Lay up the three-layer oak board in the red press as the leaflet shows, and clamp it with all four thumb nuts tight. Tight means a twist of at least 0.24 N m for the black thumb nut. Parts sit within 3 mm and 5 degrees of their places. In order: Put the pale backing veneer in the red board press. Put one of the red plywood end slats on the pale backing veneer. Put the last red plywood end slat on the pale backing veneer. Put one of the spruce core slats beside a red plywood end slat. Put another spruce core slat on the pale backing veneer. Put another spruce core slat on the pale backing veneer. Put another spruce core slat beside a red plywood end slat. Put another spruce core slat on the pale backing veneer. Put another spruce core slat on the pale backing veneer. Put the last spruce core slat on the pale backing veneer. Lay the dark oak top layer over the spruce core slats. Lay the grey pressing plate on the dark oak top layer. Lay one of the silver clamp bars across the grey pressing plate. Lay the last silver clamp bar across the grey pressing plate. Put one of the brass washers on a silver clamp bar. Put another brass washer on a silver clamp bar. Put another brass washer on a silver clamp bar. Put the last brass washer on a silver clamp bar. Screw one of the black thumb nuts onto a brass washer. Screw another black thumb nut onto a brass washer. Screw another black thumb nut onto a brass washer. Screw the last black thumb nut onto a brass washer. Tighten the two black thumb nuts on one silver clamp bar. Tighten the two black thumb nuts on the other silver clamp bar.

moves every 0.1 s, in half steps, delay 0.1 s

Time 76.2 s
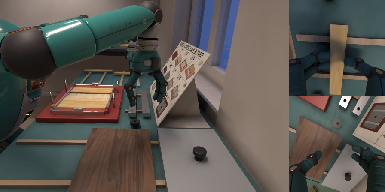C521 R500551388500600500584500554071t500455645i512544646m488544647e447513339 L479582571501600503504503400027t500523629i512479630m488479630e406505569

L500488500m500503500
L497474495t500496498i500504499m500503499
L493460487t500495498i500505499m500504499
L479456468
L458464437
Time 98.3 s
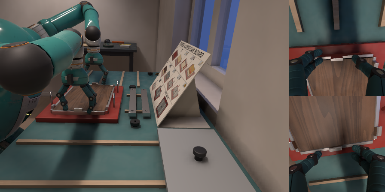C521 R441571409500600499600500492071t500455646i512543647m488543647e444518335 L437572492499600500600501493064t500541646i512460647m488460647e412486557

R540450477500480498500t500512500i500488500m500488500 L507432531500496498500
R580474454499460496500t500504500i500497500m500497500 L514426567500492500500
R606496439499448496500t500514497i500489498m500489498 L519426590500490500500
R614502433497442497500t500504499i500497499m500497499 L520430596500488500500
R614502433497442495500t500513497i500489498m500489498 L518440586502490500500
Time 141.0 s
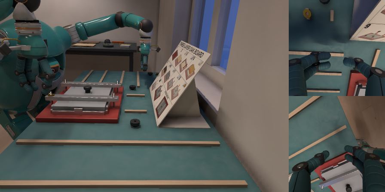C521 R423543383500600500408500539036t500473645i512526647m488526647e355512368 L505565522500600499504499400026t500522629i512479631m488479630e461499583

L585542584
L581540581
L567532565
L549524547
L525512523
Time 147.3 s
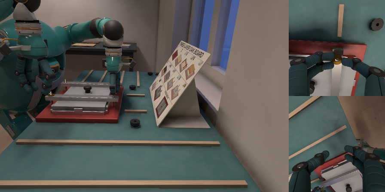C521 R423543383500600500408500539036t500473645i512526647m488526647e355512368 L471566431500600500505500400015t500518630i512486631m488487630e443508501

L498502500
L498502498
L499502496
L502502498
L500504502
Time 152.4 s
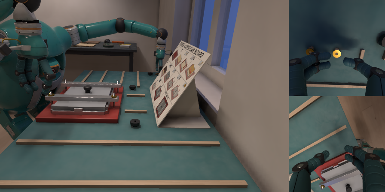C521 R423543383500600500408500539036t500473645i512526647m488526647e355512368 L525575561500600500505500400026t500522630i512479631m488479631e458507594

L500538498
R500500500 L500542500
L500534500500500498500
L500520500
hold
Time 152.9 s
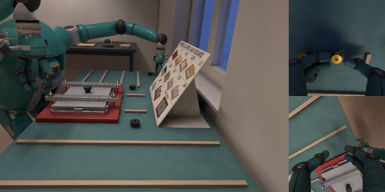C521 R423543383500600500408500539036t500473645i512526647m488526647e355512368 L524584561500600500504500400026t500522630i512479631m488479631e459510594

hold
hold
Lt500493500i500505500m500505500
hold
Li500505500m500505500
Lt500500499i500505500m500505500
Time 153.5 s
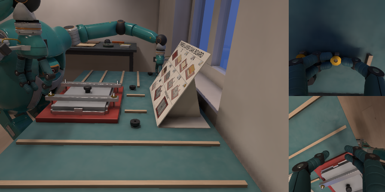C521 R423543383500600500408500539036t500473645i512526647m488526647e355512368 L524584561501600500504500400016t500517630i512484631m488483631e459510594

Lt500502500i500505500m500500499
L500502500t500500499i500500499m500501499
Lt500497498i500500499m500502499
Lt500497498i500499499m500502499
L500496500t500498499
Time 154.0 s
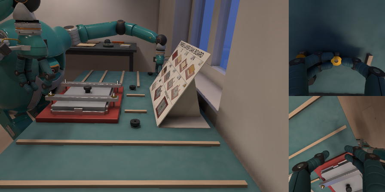C521 R423543383500600500408500539036t500473645i512526647m488526647e355512368 L524584561501600500505500400015t500517629i512485630m488484630e459510594

L500486500i500501500
L493474495t500499500
L483464487
L464458473
L437460452
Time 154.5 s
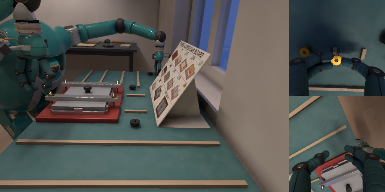C521 R423543383500600500408500539036t500473645i512526647m488526647e355512368 L520577558501600500504500400015t500517629i512486630m488485630e457506597

L417460438e478466521
L407458430i500501499e482464512
L403458427t500498500i500502499m500502500
L401462427
L400470425
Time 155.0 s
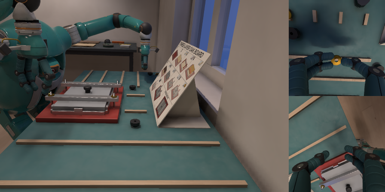C521 R423543383500600500408500539036t500473645i512526647m488526647e355512368 L495566539501600500505500400014t500517630i512486630m488485630e452498600

L398478424t500497498i500502499m500503499
L397486422
L397494422e516478458
L397498422e518476443
L395500422e521480436
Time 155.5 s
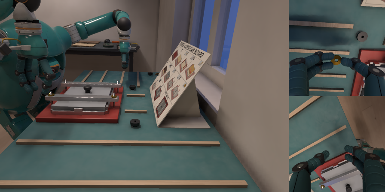C521 R423544383500600500408500539036t500473645i512526647m488526647e355512368 L464562515501600500505500400014t500517630i512487630m488485630e456493591

L395500422e521478424
L397500422
L397500422
L397500422
L395500422e498474386
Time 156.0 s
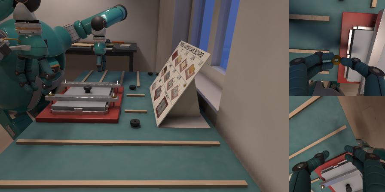C521 R423543383500600500408500539036t500473645i512526647m488526647e355512368 L438562496501600500505500400014t500517630i512487630m488485630e460487565

L395500422e487474380
L397500422e476478378
L398502424e466484380
L410500433e464490397
L430500448e467492423
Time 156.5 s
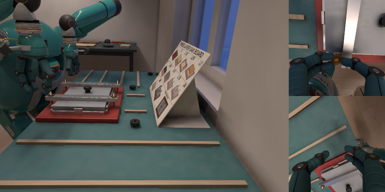C521 R423543383500600500408500539036t500473645i512526647m488526647e355512368 L410562475501600500505500400014t500517630i512487630m488485630e453481532

L456500466498500502500e475496452
L481500488
hold
hold
L502500500
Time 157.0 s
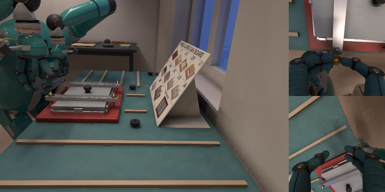C521 R423543383500600500408500539036t500473645i512526647m488526647e355512368 L404562471500600500505500400014t500517630i512487630m488485630e449481526

L506502499
L516508501
L520512500
L516514499500502500500
L510512500
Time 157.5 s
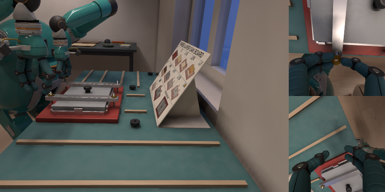C521 R423543383500600500408500539036t500473645i512526647m488526647e355512368 L408564471500600500504500400014t500517630i512487630m488485630e451483527

L506508501
L502506502
L498504502
L496502501
L497502497
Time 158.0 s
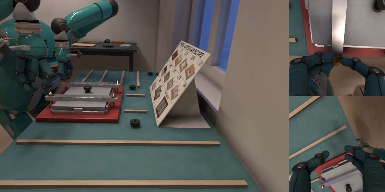C521 R423543383500600500408500539036t500473645i512526647m488526647e355512368 L408566471500600500504500400013t500517630i512487630m488486630e452484527

L501502496
L502504500
hold
hold
L500500500
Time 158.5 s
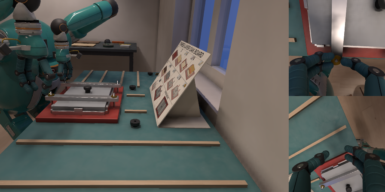C521 R423543383500600500408500539036t500473645i512526647m488526647e355512368 L408566471500600500504500400013t500517629i512487630m488486630e452484526

hold
hold
L500506500t500498500i500501500m500501500
L500512500t500501500i500501500m500501500
L500512500t500502500i500498500m500498500
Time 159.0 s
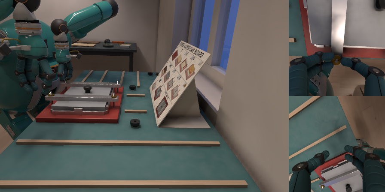C521 R423543383500600500408500539036t500473645i512526647m488526647e355512368 L408568471500600500504500400014t500517630i512487630m488486630e452485526

L500508500t500503500i500497500m500497500
Lt500504500i500495500m500496500
L500496500t500504500i500494500m500495500
L505462503
L513434512i500497501
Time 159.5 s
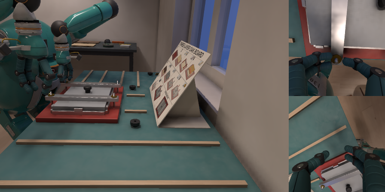C521 R423543383500600500408500539036t500473645i512526647m488526647e355512368 L409565471500600500504500400024t500522630i512481630m488480630e452484527

L544454542
L575490572e531500600
L590510585i500499500
L590512585
L590514585
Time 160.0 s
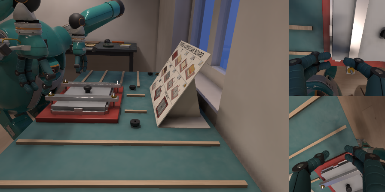C521 R423543383500600500408500539036t500473645i512526647m488526647e355512368 L428561489500600499504499400026t500522630i512479630m488479630e459485555

L590514585e504524616
L592514585e493522612
L589512583
L590514585
L590514585
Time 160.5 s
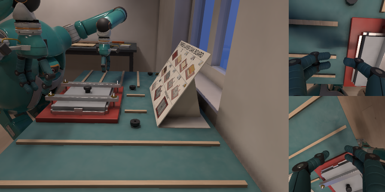C521 R423543383500600500408500539036t500473645i512526647m488526647e355512368 L452565513499600499504499400026t500522630i512479630m488479630e457493586

L590512585
L591512583e469516566
L591514583e470512553
L589512583
L590512585
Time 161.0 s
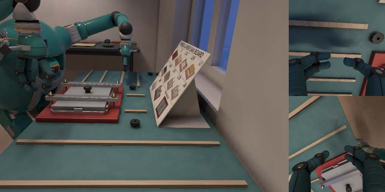C521 R423543383500600500408500539036t500473645i512526647m488526647e355512368 L477569536499600499504499400026t500522630i512479630m488479630e449498604

L590514585
L590514585
L589512583
L589512583e502506500
L589514583
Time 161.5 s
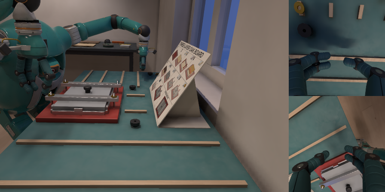C521 R423543383500600500408500539036t500473645i512526647m488526647e355512368 L505573562499600500504500400026t500522630i512479630m488479630e447502609

L589512581
L586512578
L571510563
L550508544
L525504523
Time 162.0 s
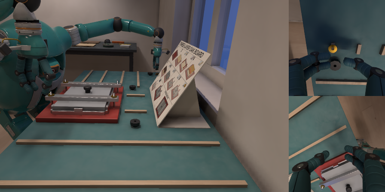C521 R423543383500600500408500539036t500473645i512526647m488526647e355512368 L523575579499600500504500400026t500522630i512479630m488479630e453507603

hold
L500500500
hold
L500504500500498500500
L502518500
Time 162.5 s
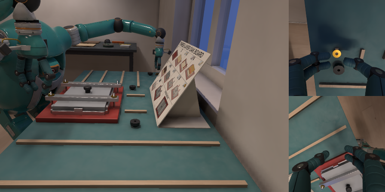C521 R423543383500600500408500539036t500473645i512526647m488526647e355512368 L524576580500600500505500400026t500522630i512479630m488479630e453507603

L502534498
L502538498
L500534500
L500520500500498498500
hold
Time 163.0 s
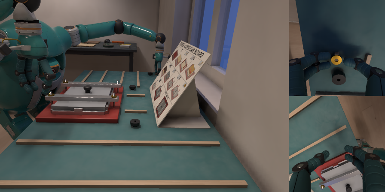C521 R423543383500600500408500539036t500473645i512526647m488526647e355512368 L524584580500600500505500400026t500522630i512479630m488479630e454510603

hold
hold
Lt500494500i500508500m500505500
Li500510500
Li500505500m500505500
Lt500497500i500505500m500505500
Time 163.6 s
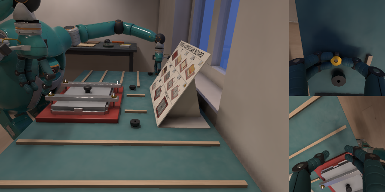C521 R423543383500600500408500539036t500473645i512526647m488526647e355512368 L524584580500600500505500400016t500517630i512486631m488483631e454510603

Lt500502499i500501500m500501500
Lt500500498i500502499m500501499
L500498500t500499498
L500488500t500497499i500503499m500502499
L497476497
L494464489e494480501
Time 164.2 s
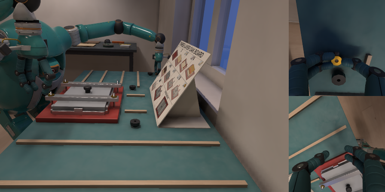C521 R423543383500600500408500539036t500473645i512526647m488526647e355512368 L524581580501600500505500400014t500517629i512488630m488485630e454509603

L484458473t500497499m500503499e492474502
L470456447
L460452427i500502499
L453446414
L449448407500502502500i500503499
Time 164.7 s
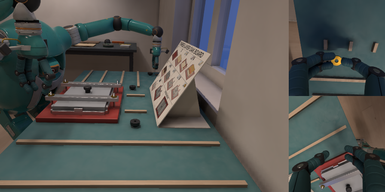C521 R423543383500600500408500539036t500473645i512526647m488526647e355512368 L515568564501600500505500400014t500517629i512489630m488485630e452502603

L447454403
L446464401e509476474
L446474399e513474465
L443482396
L443492396
